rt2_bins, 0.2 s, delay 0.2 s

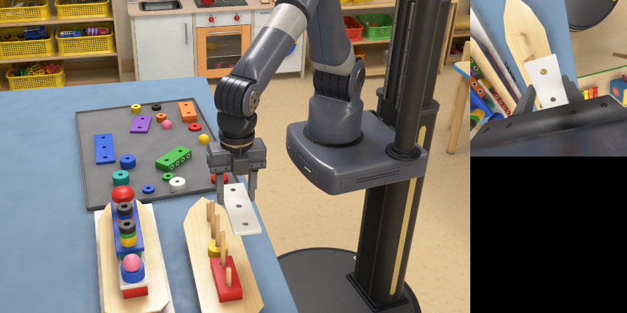R 454 303 183, 1 0 -100, -99 14 -1, 53. Base. Camera 795 1232 865, -29 -81 -51, -94 34 0

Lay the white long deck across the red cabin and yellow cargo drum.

0 135 133 127 128 129 128 157 128 128 128
